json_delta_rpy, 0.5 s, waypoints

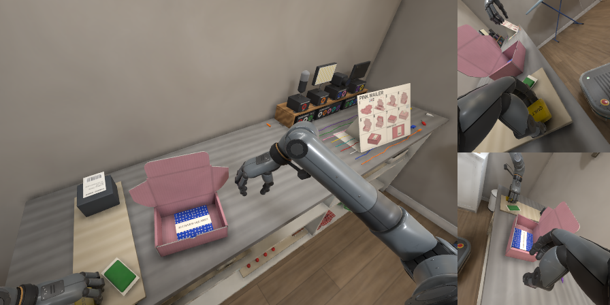R 472 -209 1002, -1 1 -100, 36 93 0, 39, tips 16 19 124, 26 75 125, 6 75 125, -15 75 121. L 370 305 829, 0 0 -100, -35 94 0, 42, tips 17 -15 124, 26 -73 125, 6 -74 124, -15 -73 121. Base. Camera 131 -25 1477, 73 -22 -65, -29 -96 0

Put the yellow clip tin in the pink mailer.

{"right": {"position": {"x": -0.1, "y": 0.4, "z": 0.2}, "rotation": {"roll": 0.1, "pitch": 0.0, "yaw": 0.0}, "thumb": {"thumb_x": 0.1, "thumb_y": -0.2, "thumb_z": 0.0}, "index": {"index_x": -0.3, "index_y": 0.1, "index_z": 0.0}, "middle": {"middle_x": 0.0, "middle_y": -0.3, "middle_z": -0.1}, "ring": {"ring_x": 0.2, "ring_y": -0.8, "ring_z": -0.1}}, "left": {"position": {"x": 0.0, "y": 0.0, "z": 30.0}, "rotation": {"roll": -0.1, "pitch": 0.0, "yaw": 0.0}, "grip": 0.27, "thumb": {"thumb_x": 1.3, "thumb_y": -19.2, "thumb_z": -3.6}, "index": {"index_x": -1.0, "index_y": 10.8, "index_z": -2.4}, "middle": {"middle_x": 0.0, "middle_y": 5.7, "middle_z": -1.4}, "ring": {"ring_x": 0.0, "ring_y": 1.3, "ring_z": 0.0}}, "base": {"forward": 0.2, "left": 0.0, "turn_left": 0.0}}
